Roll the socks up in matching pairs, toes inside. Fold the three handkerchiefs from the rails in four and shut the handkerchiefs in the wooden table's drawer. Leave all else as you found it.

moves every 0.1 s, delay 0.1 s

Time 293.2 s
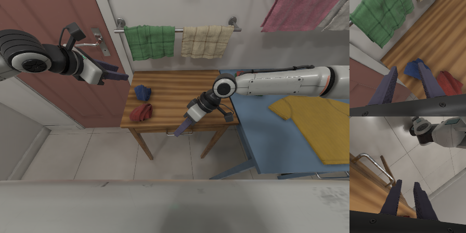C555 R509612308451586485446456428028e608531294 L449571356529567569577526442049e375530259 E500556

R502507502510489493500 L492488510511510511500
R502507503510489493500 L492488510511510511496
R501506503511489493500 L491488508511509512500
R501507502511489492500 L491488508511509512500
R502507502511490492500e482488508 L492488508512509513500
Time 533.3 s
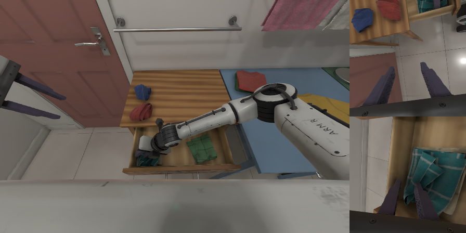C555 R464641291442582498582558503032e570554302 L405576313516595526504526403060e368525226 E500556

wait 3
R500497500
R500495500
R500491500
R501489500500500500503
R501489500500501499500
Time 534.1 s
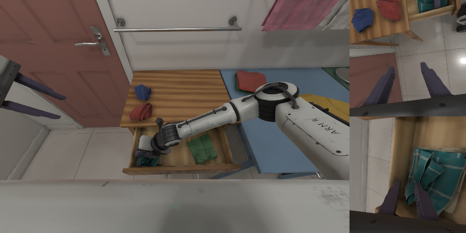C555 R463638291442582498582558503032e571553302 L405576313516595526504526403060e368525226 E500556

R501491500499502499500
R501494501498507499500
R503498502496512498500
R503499501495514497500
R502500502496514496500
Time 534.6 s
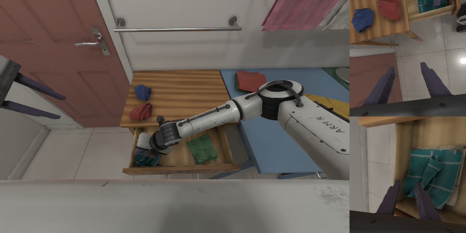C555 R464634291444583501583556493035e572553302 L405576313516595526504526403060e368525226 E500556

R502500502496514496500
R503500501495515497503
R503499502496515497500
R503500501496514497500
R503500501496514497500
